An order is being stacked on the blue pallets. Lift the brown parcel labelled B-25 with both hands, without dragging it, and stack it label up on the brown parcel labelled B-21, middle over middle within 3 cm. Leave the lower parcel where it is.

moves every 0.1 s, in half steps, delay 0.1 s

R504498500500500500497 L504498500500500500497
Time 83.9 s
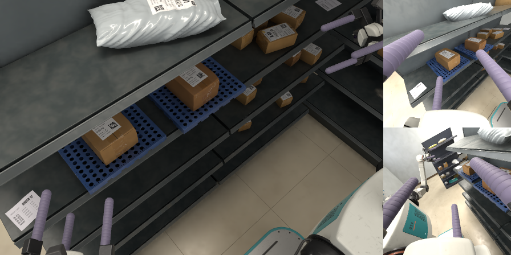C556 R588643407409507460460458582116e725694420 L443653312493507600599491507116e495732231

R496502502498502502500 L510498501498496498500
R486506507496504502490 L521500507496490494490
R477512516492506505500 L535502518493484488500
R467516520488508507492 L546504527491478485492
R460522525488512507500 L551504535487474485500
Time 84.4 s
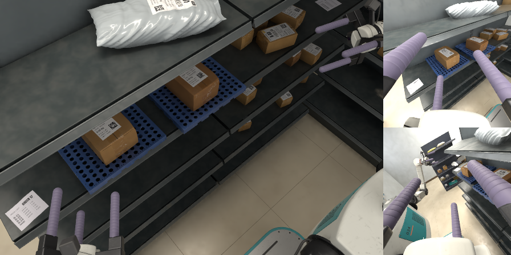C556 R583645409407503462464461585101e725694420 L448654315485512598597485517101e496733231

R456526527488514507492 L553508542485472483491
R456528527488514507500 L554514552485472483500
R454534529488516505490 L554516560485472483491
R454538529488516505500 L553520569487472483500
R454540529488516505491 L553524577487472485491
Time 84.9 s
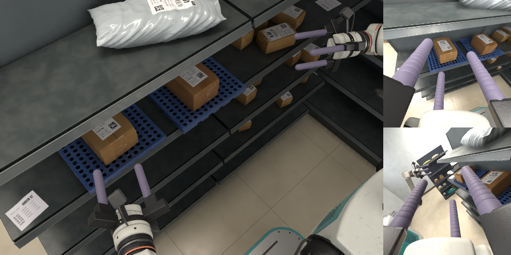C556 R570653417403495474477470593080e723692422 L462658329463529588586475545080e496726227

R458540529490516503500 L547524575491476487500
R464538525492516503500 L541522569495480488500
R467534522492514501491 L537522566497484488491
R469532520494514500500 L532522562499486490500
R471532520494514500500 L530524562501488490500
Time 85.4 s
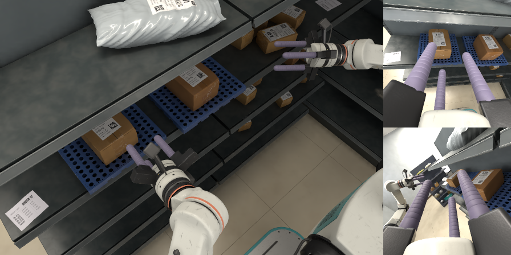C556 R560663423401491487489477597062e719687426 L472664348450540577572469562062e491699223

R473534520494512498492 L531526566505490490492e503388516
R471538522492512499500 L531526572507488489500e498390530
R470538524492514499492 L534534584511488487491e497382548
R470540526492516497500 L536538588517488489500
R472538526494516496496 L534536580519490491497
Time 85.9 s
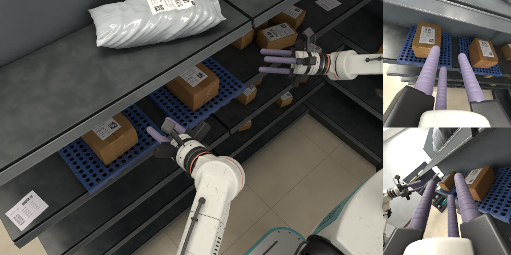C556 R551673429400492499501484599046e713682430 L479672367445542572560460569045e492668228

R473538522492516497500e465466518 L531534574523492488500
R473538522492516499500e459464519 L527534570527494488500
R474536524492516499500e455466519 L527536568531496490500
R474536524492518497500e453470519 L525536564536496492500
R477534522492518497500e453472517 L524532560537498491500
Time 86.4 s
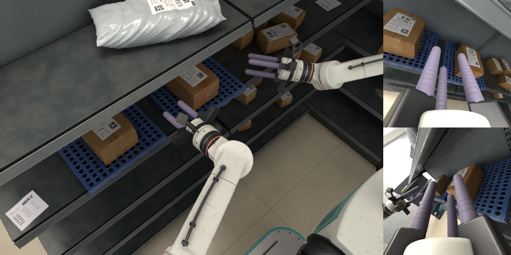C556 R543684437401495515515491598042e703673435 L487683388442531576550439562042e489651249

R479530519492516497500 L524532552537500489500
R481526519492514499500 L523528545536502492500
R485522517494514498500 L521524537534502494500
R489516513496512498500 L516520529532504494500
R493512509496510498500 L511514521524504494500
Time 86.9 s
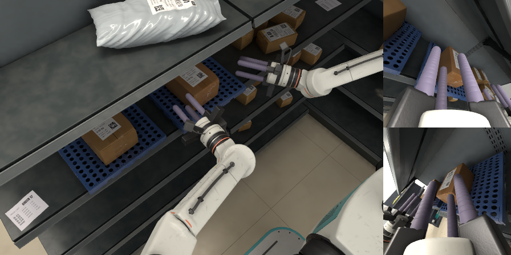C556 R536693444405499530530498595042e692667439 L493693404444507582543417537042e483653270

R494508504 L509508511516502497500
R498502500498504500500
hold
R502496496500500500500 L502498498
hold
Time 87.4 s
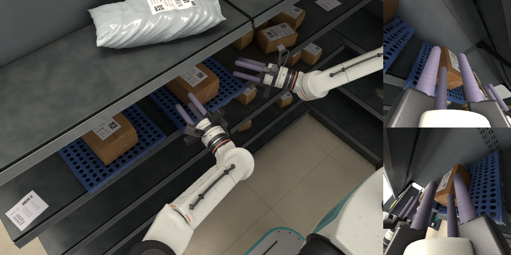C556 R535695445406500534534500594042e687665440 L494694406445500583541413528042e481657277

hold
hold
R502498498
R502496496 L502496494
hold
R502496496
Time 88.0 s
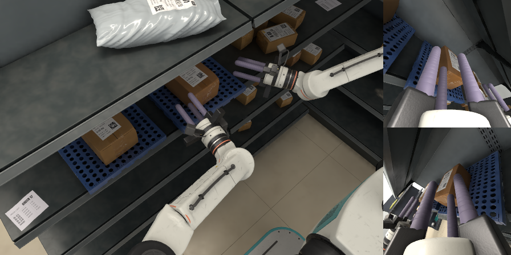C556 R535694445406500534534500594042e688665440 L494694406445500583542413528042e481657277

hold
hold
R496516500500504500500 L498516504500502500500
R490534501500510500500 L495534510e496512522
R482550503500516500500 L491552517500502500500e492518533
R478560508500518500500 L487560521500504500500e493526537
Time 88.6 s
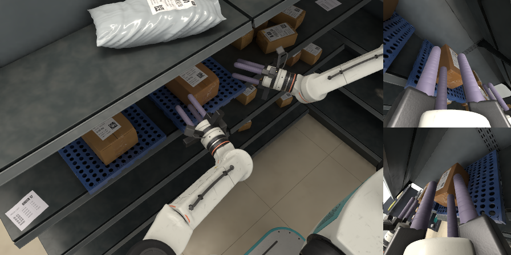C556 R534698445407500537537500593042e684665441 L494698407446500584542413528042e480658278

R473564514500520500500 L484564527500504500500
R467558520502522500500 L478558534500504500500e486550531
R466542528502520500500 L473542538e483556519
R466526532500516500500 L471526538500504500500e491540519
R471512512 L492510531e500514524
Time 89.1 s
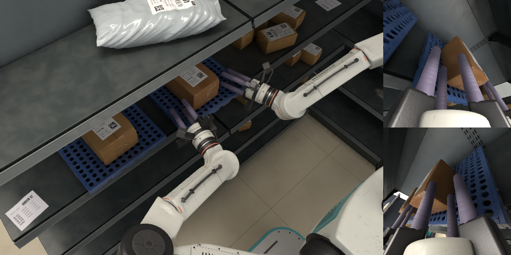C556 R526714450415500553553500585042e661666446 L488714416448501585542413527042e477668287

R477502488 L518500523e506498536
R485496481 L525496516e506494532
R489496485 L521496513e506496528
R489498487 L513498509e506496522
R485498483 L517498511e506496522
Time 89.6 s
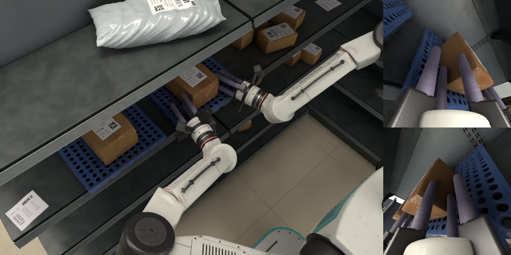C556 R520715450418500557557500582042e651665445 L489716423448500586543413526042e477669293

hold
hold
hold
R487488483 L519488511
R487478483 L519476511
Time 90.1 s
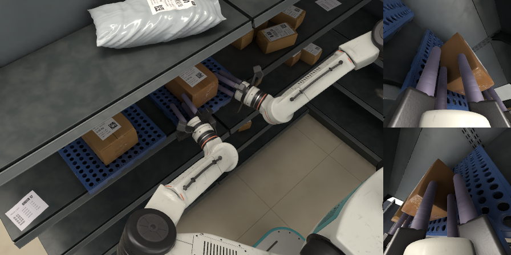C556 R520715451419500559559500581042e650665445 L488716423447500585542413527042e478668295

R487464481 L519462509
R489454479 L522454506502506502500
R490454477 L522454506
R491460479 L523460508
R489474481 L521472509
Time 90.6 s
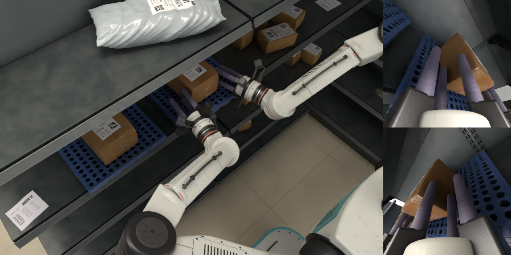C556 R520708451419501559559500581042e652661444 L488708423446501584541413528042e478665292

Le505494508
hold
hold
hold
R482472473 L514472501
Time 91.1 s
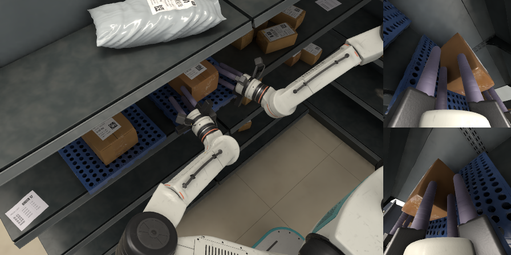C556 R519707451419501559559500581042e653660444 L488707423446501584541413528042e479664292

R472454468 L506454494
R459440459 L493440484
R448434449 L482434477
R434436440502492502500 L466436468502506502500e499496430
R423446433 L455446461e501506422
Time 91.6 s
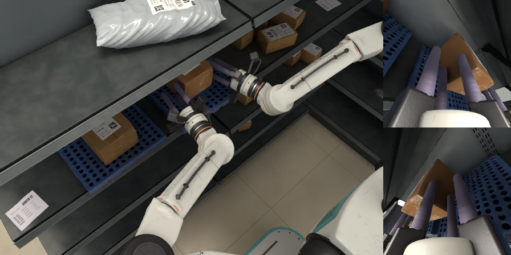C556 R512695446419501559559500581042e649654441 L481695417446501584541413528042e478662280

R415460430502492502500 L447460458502504502500
R411472428502490502500 L445472454
R411482426 L443480454502504502500
R411488426 L443486454
R411490426502492502500e407504462 L443490454502504502500
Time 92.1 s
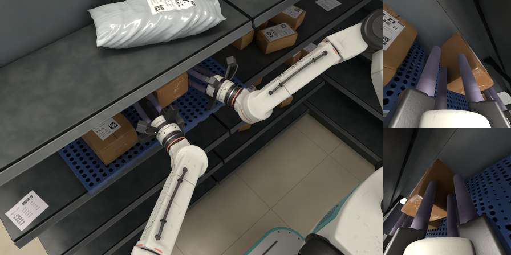C556 R491689431418501557557500582042e629649434 L461689403445501583541413528042e479668257

R413492426502490502500e411508460 L445490454
R415490424 L445490454502504504500
R415492424 L445492454
R415492424502490502500 L445492454500504502500
R417492424 L447492454500504502500
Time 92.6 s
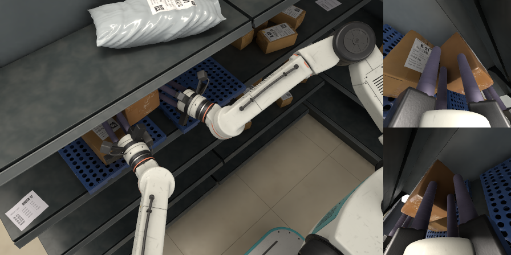C556 R470688416417501556556500583042e607651422 L440689387444501583541413528041e483681238

R425492425 L455490457
R433492428 L461490461
R446494438 L474492470
R458496447 L485494479
R471502460 L497500492
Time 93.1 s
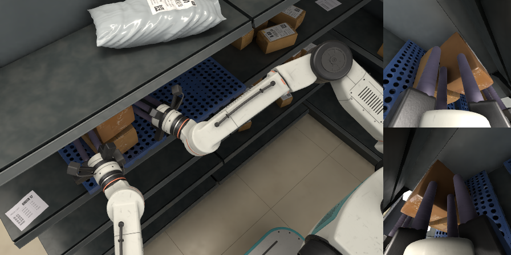C556 R454689404417501555555500583041e591656411 L425689374443501582540413529041e488690227

R482508471 L510506501
R490510477 L519508509
R494506478 L521504511
R495502480 L521500513
hold
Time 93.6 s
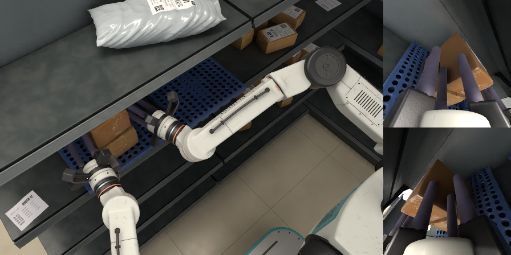C556 R451692401416500555555500584041e587658408 L421692371443500582541413528041e489692225

R493498482500494500500 L521498513
hold
R495498482 L519498511
R503498492 L510498503
R516498501 L499498490
R535498510 L492498472
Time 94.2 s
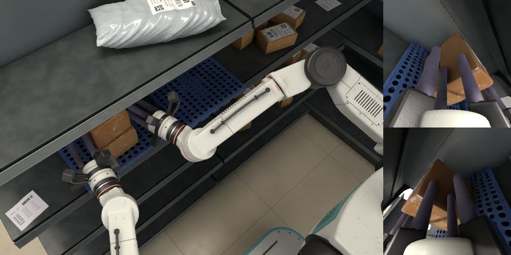C556 R451692400416500554554500584042e588659408 L421692371444500583542413528042e489692225

R551494517500498500503 L489494455500500500503
R564496504e533474520 L498494440500496500500
R574498491500500500540 L507494427500494500540
R581496482500502500540 L512496417500492500540
R583496482500502500540 L514496413500490500540
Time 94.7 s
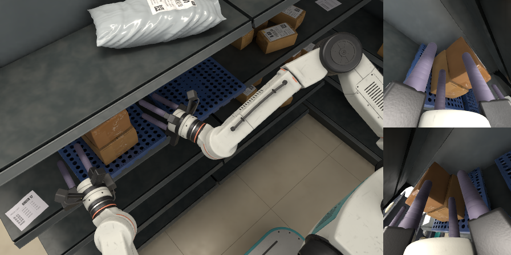C556 R467692401415500552552500585075e597652414 L420692356442500581541413529075e497702216

R577498485500502500532 L513496421500492500534e551544460
R569498487 L510496435500494500500e546546469
R553498490 L509498451500494502500e535538482
R540500493 L507500463e527518484
R522500498 L505498480500498500500e513506491
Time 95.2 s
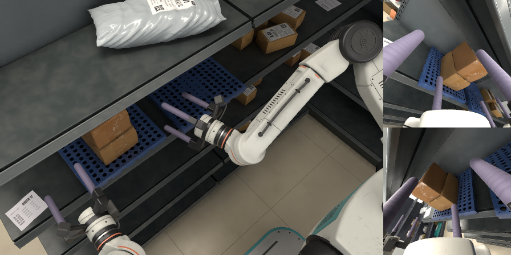C556 R484692397415500553553500585116e606644416 L423692337436500577539414532116e511714206

hold
hold
hold
hold
hold
R506496498 L506496500
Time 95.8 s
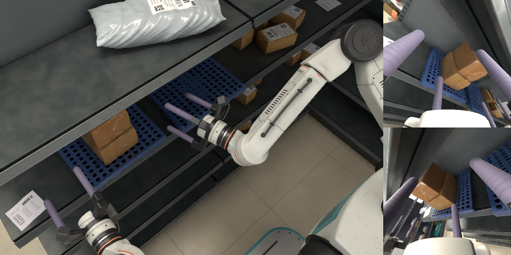C556 R486692397415500553553500585116e607643416 L422692336436500577539413532116e513715205

R508496499 L508496499
L506496500
hold
hold
hold
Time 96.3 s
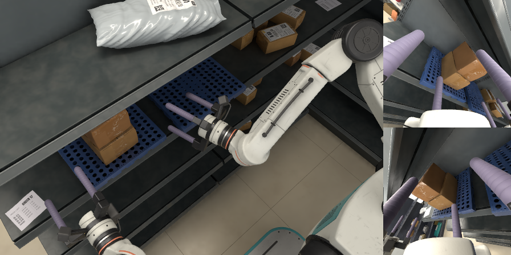C556 R486692397415500553553500585116e607643417 L423692336436500577539413532116e513715205

hold
hold
hold
hold
hold
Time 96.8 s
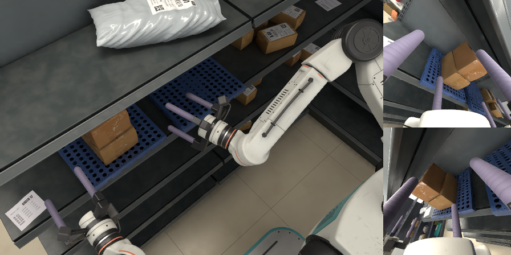C556 R486692397415500553553500585116e607643416 L423692336436500577538413532116e513715205

hold
hold
hold
hold
hold
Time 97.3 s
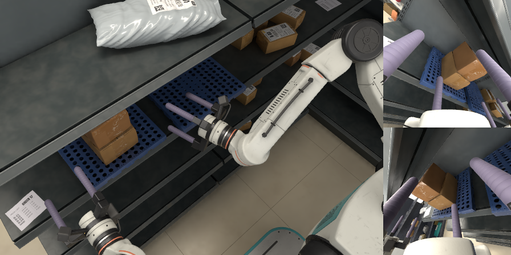C556 R486692397415500553553500585116e607643416 L423692336436500577539413532116e513715205

done
